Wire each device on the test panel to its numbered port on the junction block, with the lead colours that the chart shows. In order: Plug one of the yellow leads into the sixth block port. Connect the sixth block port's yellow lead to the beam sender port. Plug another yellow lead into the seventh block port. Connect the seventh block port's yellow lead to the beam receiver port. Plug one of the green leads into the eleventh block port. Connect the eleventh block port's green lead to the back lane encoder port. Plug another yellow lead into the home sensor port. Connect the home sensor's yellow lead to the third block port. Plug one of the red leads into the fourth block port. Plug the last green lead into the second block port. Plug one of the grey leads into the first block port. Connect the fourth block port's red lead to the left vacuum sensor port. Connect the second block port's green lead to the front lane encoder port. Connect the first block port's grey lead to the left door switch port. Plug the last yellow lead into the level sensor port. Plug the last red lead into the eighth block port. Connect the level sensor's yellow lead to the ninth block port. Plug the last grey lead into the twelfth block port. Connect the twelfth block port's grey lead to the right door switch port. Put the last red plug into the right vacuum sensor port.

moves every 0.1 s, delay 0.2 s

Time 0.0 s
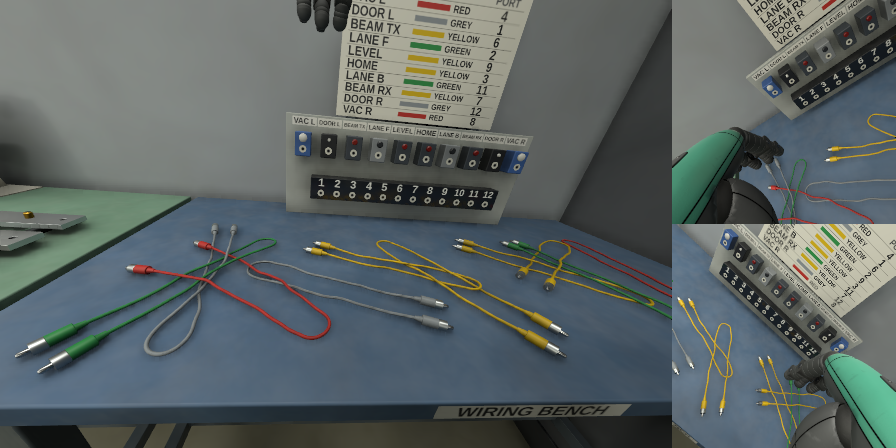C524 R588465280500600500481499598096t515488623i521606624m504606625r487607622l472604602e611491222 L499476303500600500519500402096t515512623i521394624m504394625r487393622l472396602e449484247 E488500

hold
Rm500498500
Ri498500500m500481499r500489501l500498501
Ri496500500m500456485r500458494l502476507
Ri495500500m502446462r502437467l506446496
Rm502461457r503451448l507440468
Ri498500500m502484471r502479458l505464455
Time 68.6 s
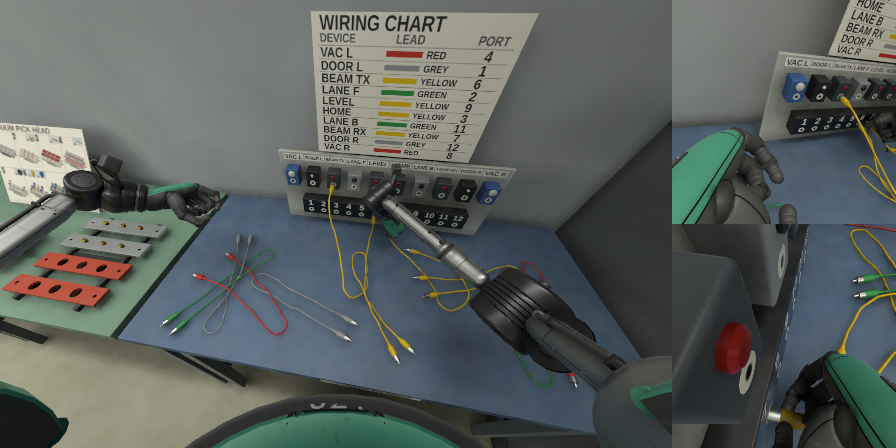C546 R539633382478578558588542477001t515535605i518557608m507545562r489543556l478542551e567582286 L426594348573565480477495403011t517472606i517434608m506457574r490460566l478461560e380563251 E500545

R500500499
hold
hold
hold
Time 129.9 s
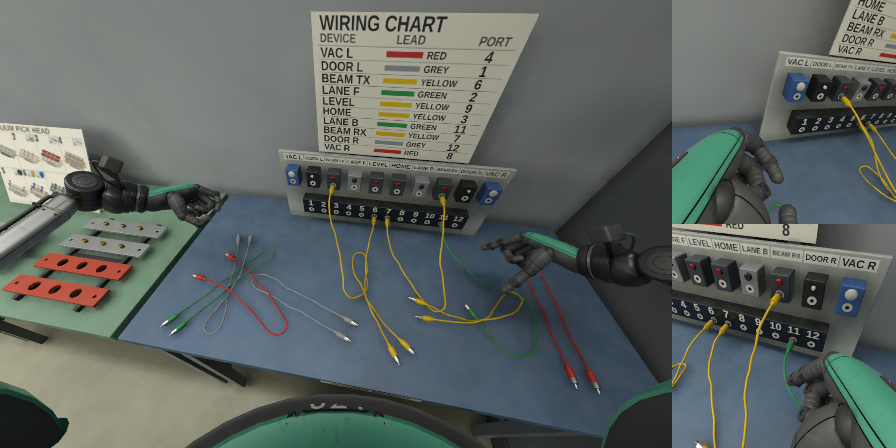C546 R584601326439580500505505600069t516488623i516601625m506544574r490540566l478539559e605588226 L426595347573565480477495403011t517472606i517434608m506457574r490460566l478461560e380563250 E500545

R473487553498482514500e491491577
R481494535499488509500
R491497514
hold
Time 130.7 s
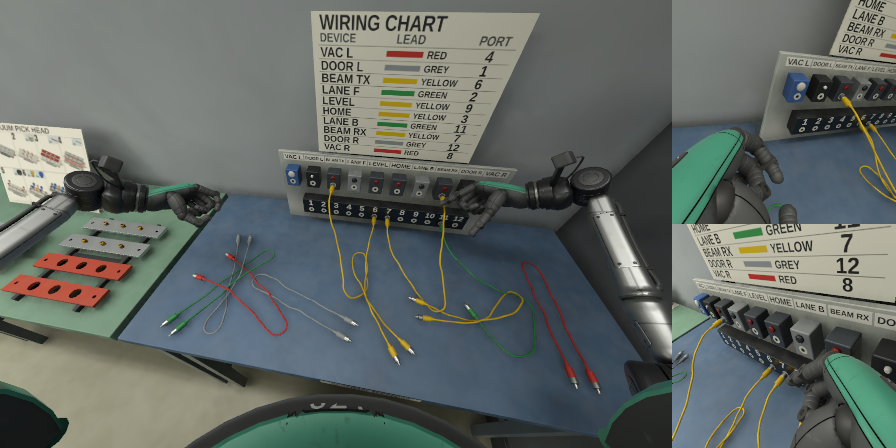C546 R572593348428565478475505597069t516488623i516601625m506544574r490540566l478539559e604584256 L426594347573565480477495403011t517472606i517434608m506457574r490460566l478461560e380563251 E500545

B501503498
B502512494
B504525487
B507538481
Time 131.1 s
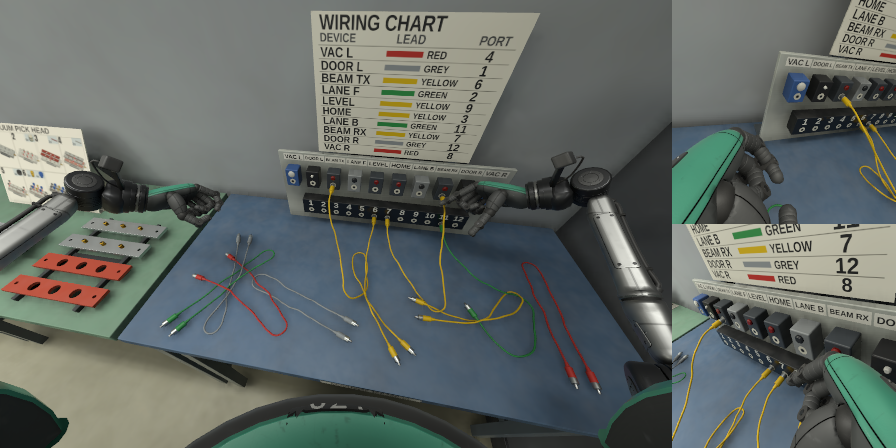C546 R571593348427565478475505597069t516488623i516601625m506544574r490540566l478539559e602584255 L426594347573566480477495403011t517472606i517434608m506457574r490460566l478461560e378563251 E500545

B509547476
B511554473
B511557470
B511556470
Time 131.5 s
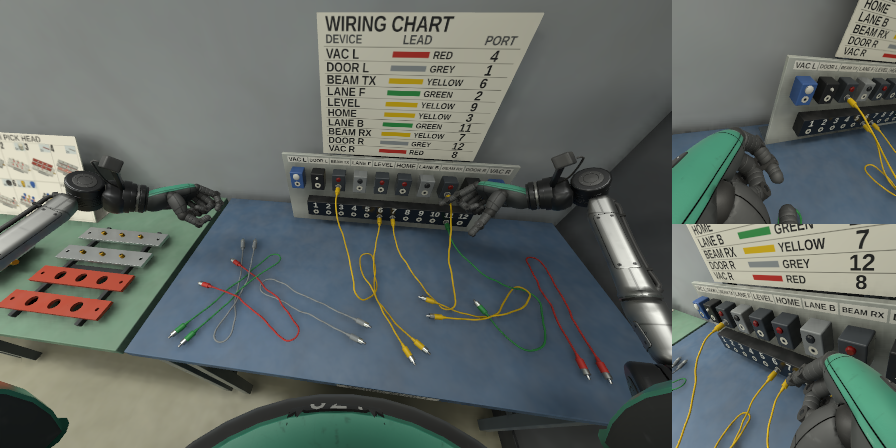C546 R572593348427565478475505597069t516488623i516601625m506544574r490540566l478539559e601584255 L426595347573566480477495403011t517472606i517434608m506457574r490460566l478461560e377563252 E500545

B510551473
B509544477
B507534482
B504522489
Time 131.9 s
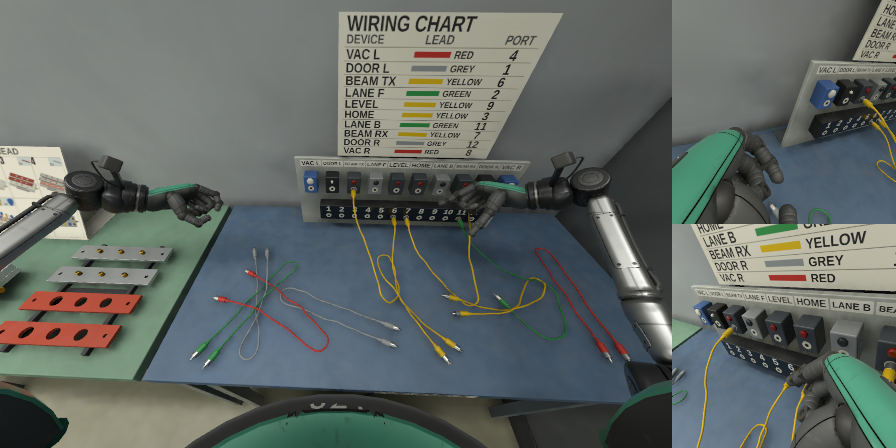C546 R572593348428566478475505597069t516488623i516601625m506544574r490540566l478539559e603584255 L426595347573565480477495403011t517472606i517434608m506457574r490460566l478461560e379563252 E500545

hold
hold
hold
hold
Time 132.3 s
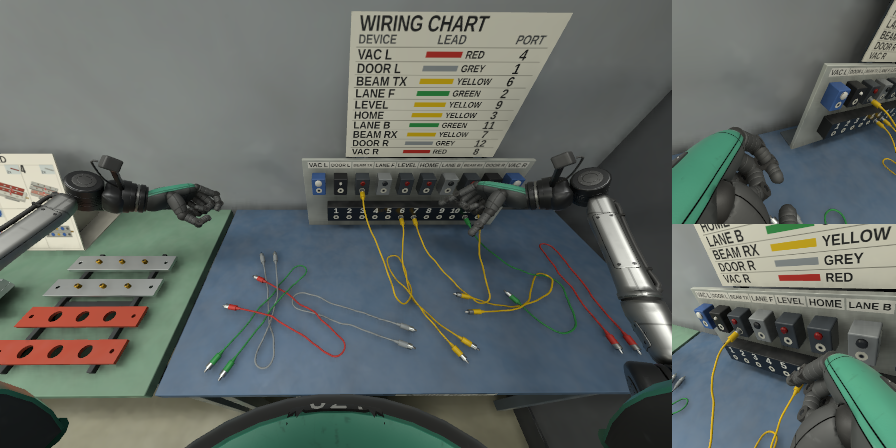C546 R572593348428566478475505597069t516488623i516601625m506544574r490540566l478539559e605584255 L426595347573565479477495403011t517472606i517434608m506457574r490460566l478461560e381563250 E500545

hold
hold
hold
hold
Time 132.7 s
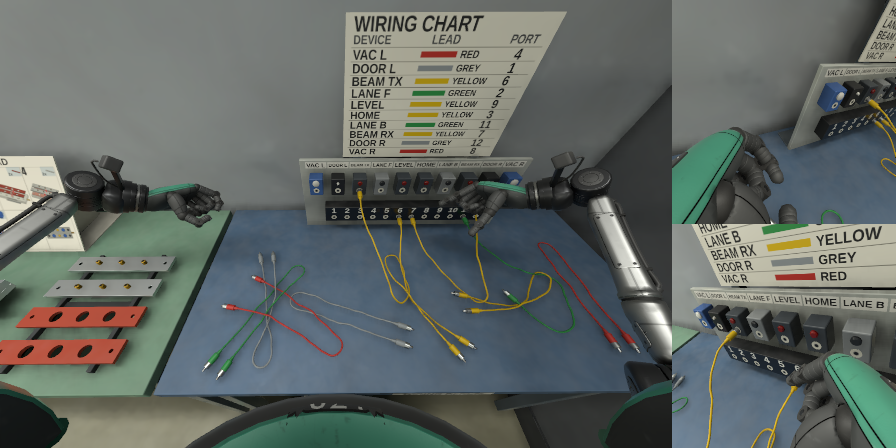C546 R572593348428565478475505597069t516488623i516601625m506544574r490540566l478539559e604584255 L426595347573565480477495403011t517472606i517434608m506457574r490460566l478461560e380563250 E500545

hold
hold
hold
hold
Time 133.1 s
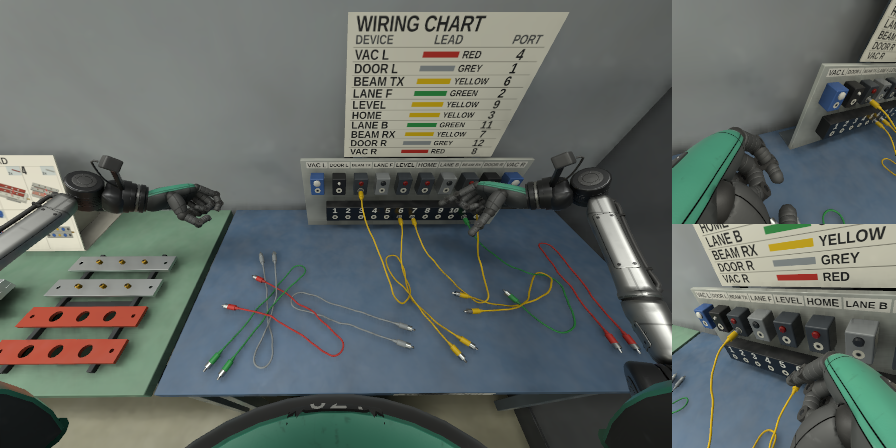C546 R572593348427565478475505597069t516488623i516601625m506544574r490540566l478539559e603584256 L426594347573565480477495403011t517472606i517434608m506457574r490460566l478461560e380563250 E500545

R514508489501510498500t500504501i499500500
R529517478501520496500t499512501i499494500
R536521471501525495500t500515501i500489500
R535520472501524495500t499513496i500489497
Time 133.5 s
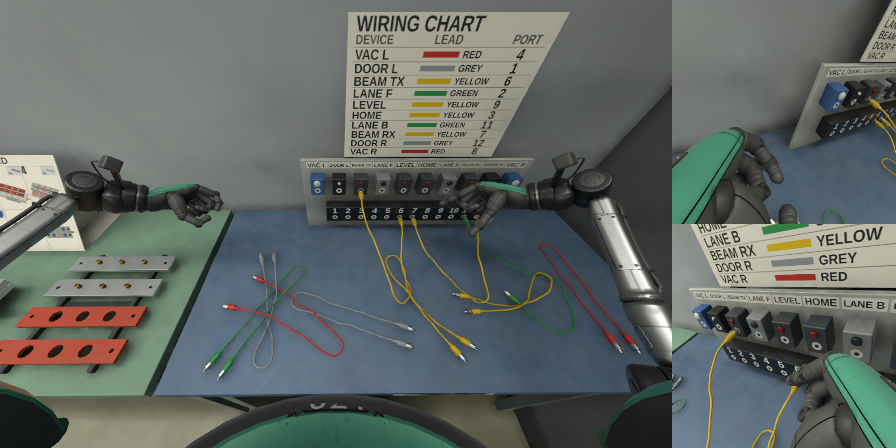C547 R576595346427567485484505599067t516491624i515600625m506544574r490540566l478539559e606586245 L426595347573565479477495403011t517472606i517434608m506457574r490460566l478461560e380563250 E500545

R534521473500524495500t500511490i500490490
R533522474500524495500t501512484i501489483e484510452
R533522474499525495500t501509487i501490486e480510456
R534522474499525495500t501511492i501490493e478508461
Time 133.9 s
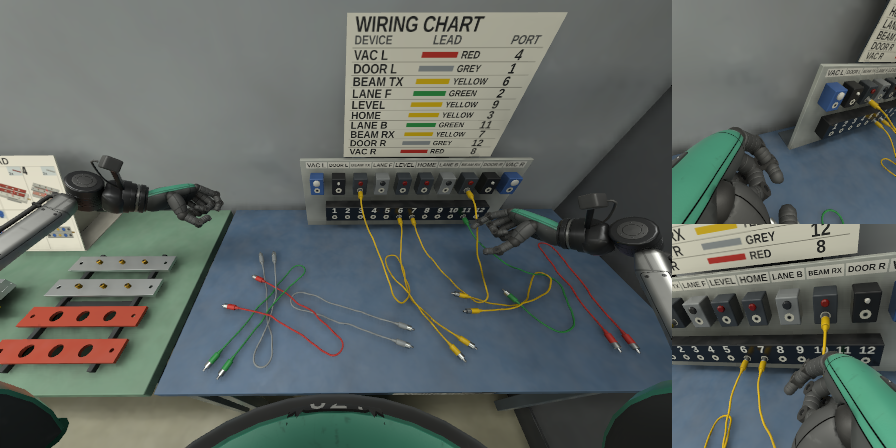C546 R590604336431572512520503598039t515510617i515583619m506544574r490540566l478539559e602589223 L426594347573565480477495403011t517472606i517434608m506457574r490460566l478461560e380563251 E500545

R534522474498524495500t501510497i501490498e477507465
R533522474498524495500t501506499i501495500
R532522475497525495500t501507500i501495500
R532522475497525495500t499497499i500498499
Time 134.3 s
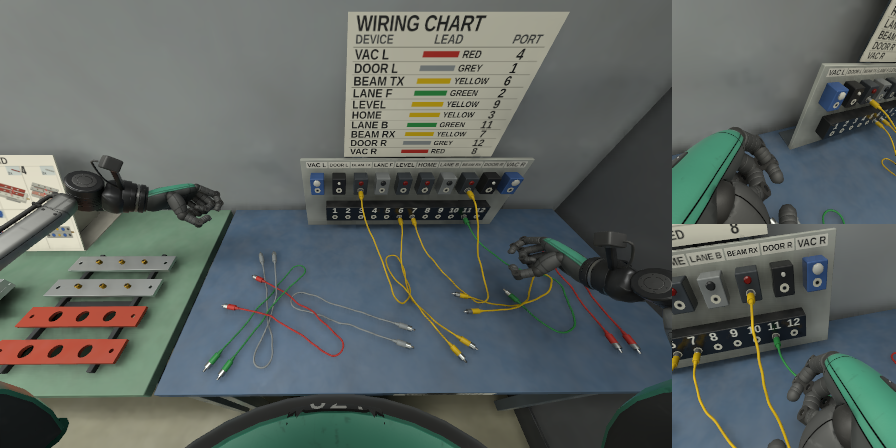C546 R605613326444576533553502585019t517523607i517570608m506544574r490540566l478539559e593592208 L426594347573565480477495403011t517472606i517434608m506457574r490460566l478461560e380563250 E500545

R531522476497524496500t499503498i501492497m500500498r500500498l501500499
R529524478497522497500t500501500i500498500m500500501r499500500l501500501
R523526483497519497500m500500501
R516528489497514498500t501500500i500500501m500500501r500500501
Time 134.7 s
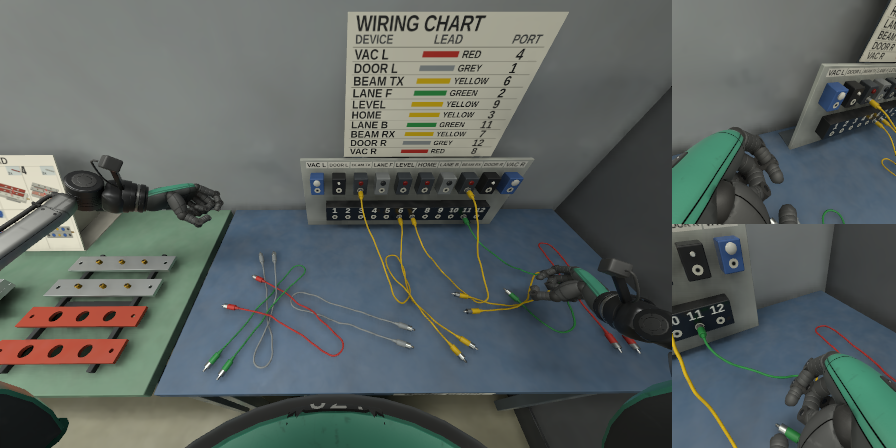C546 R619621316463580547579500562014t516525606i518564606m506543573r490540565l479539559e582595201 L426594347573565480477495403011t517472606i517434608m506457574r490460566l478461560e380563250 E500545

R508531497498508499500t500507498i501492497m500500498r500500498l500500498
R502531502499504499500t500502500i500501500m500501500r501500500l500499500e494504505
R499520503i499503501m500500501e499501502
R499508501r500500501l500500501
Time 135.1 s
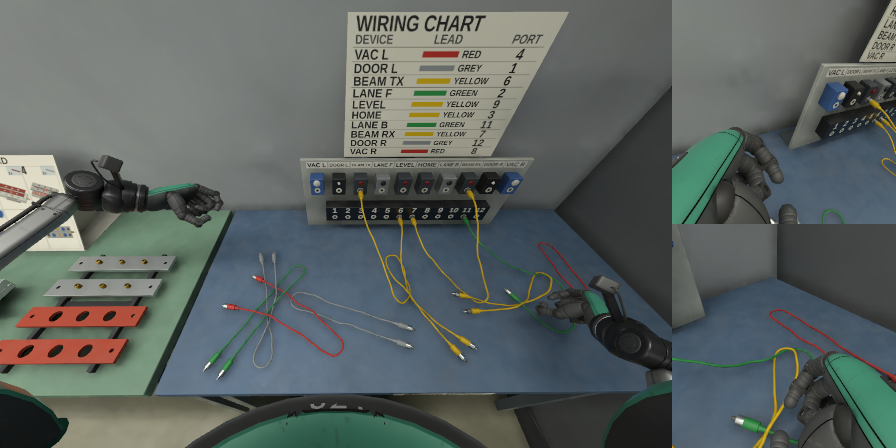C546 R626633313473583550588500547008t517530605i518561606m506543573r490540565l479539559e576598202 L426594347573565480477495403011t517472606i517434608m506457574r490460566l478461560e380563250 E500545

hold
hold
hold
hold
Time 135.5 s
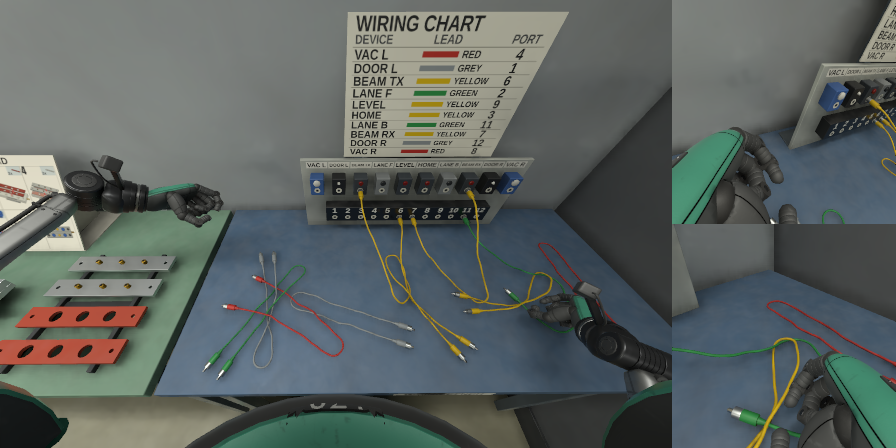C546 R626637313474583550589500546011t517529606i517566608m506543575r490540566l479539560e576598202 L426595347573565480477495403011t517472606i517434608m506457574r490460566l478461560e380563250 E500545

hold
hold
hold
hold
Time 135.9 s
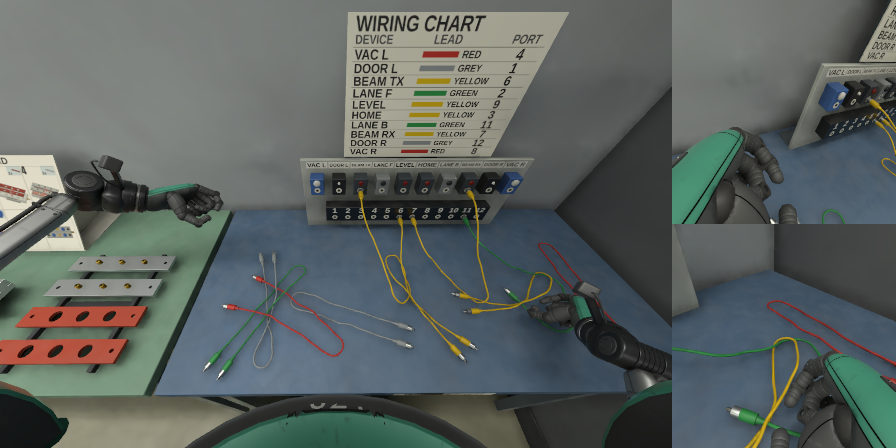C546 R626637313474583550589500546011t517529606i517566608m506543575r490540566l479539560e576598202 L426595347573565480477495403011t517472606i517434608m506457574r490460566l478461560e380563250 E500545

hold
hold
hold
hold
